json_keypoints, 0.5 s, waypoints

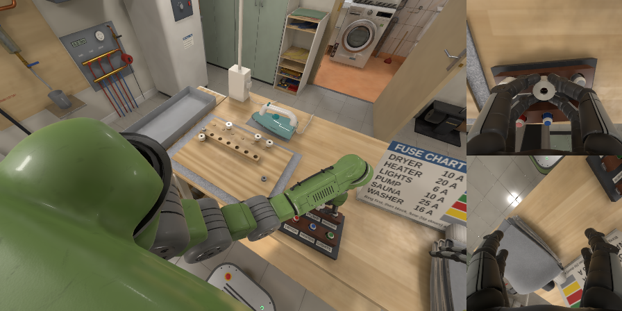R 468 -414 205, 0 1 -100, 58 81 1, 126, tips 18 -74 147, 18 74 147, -18 74 147, -18 -74 147. L 528 -60 69, 0 0 -100, 3 -100 0, 10, tips 19 12 145, 18 -14 145, -18 -15 145, -18 13 145. Base. Head 37 53. Camera 92 43 768, 48 37 -80, 60 -80 0
{"right": {"points": [467.6, -414.6, 324.9, 425.4, -473.1, 204.4, 510.7, -354.5, 205.5], "thumb": [18.4, -73.9, 146.7], "index": [18.4, 73.7, 146.7], "middle": [-18.4, 73.7, 146.7], "ring": [-18.4, -73.7, 146.7]}, "left": {"points": [527.9, -59.7, 189.3, 528.4, -74.9, 69.3, 527.6, -45.0, 69.2], "thumb": [19.3, 12.2, 145.4], "index": [18.4, -13.7, 145.0], "middle": [-18.4, -14.6, 145.2], "ring": [-18.4, 13.2, 144.8]}, "base": [0.0, 0.0, 0.000], "head": [0.648, 0.920]}

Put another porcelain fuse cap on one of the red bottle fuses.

{"right": {"points": [468.1, -414.6, 324.7, 425.8, -473.0, 204.1, 511.1, -354.4, 205.2], "ring": [-18.4, -73.6, 146.7]}, "left": {"points": [528.5, -60.3, 187.2, 520.3, -65.9, 67.2, 536.6, -54.3, 67.2], "thumb": [18.5, 3.0, 141.5], "index": [18.4, 0.3, 139.0], "middle": [-18.4, 0.3, 139.2], "ring": [-18.4, 0.2, 138.8]}, "head": [0.647, 0.920]}
